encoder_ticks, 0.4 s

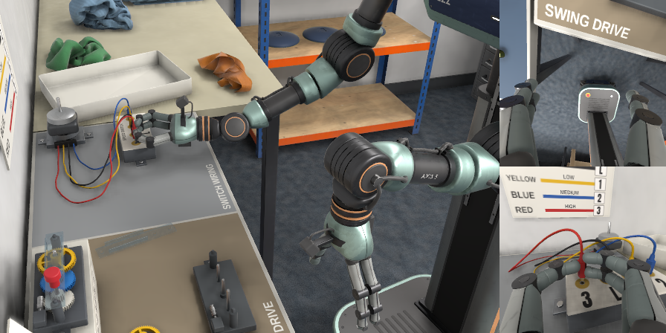R joints 10 11 58 49 28 54, 651 -431 71, 92 -39 2, -39 -92 4, 4, tips 0 -12 130, 12 8 131, -12 9 132. L joints 18 -8 92 -8 -110 90, 506 189 67, 0 0 -100, 0 -100 0, 126, tips 0 75 145, 12 -74 147, -12 -74 147. Torso joints 767. Base. Camera 932 680 724, -39 -73 -56, -89 46 1
2161,2178,2706,2607,2362,2657,4,0,-12,130,12,8,131,-12,9,132,2253,1955,3092,1954,799,3069,126,0,75,145,12,-74,147,-12,-74,147,767,0,0,2048

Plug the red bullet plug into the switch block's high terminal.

2177,2174,2660,2560,2383,2705,0,0,3,120,12,-3,124,-12,-4,124,2254,1955,3091,1954,799,3069,126,0,75,145,12,-74,147,-12,-74,147,767,0,0,2048
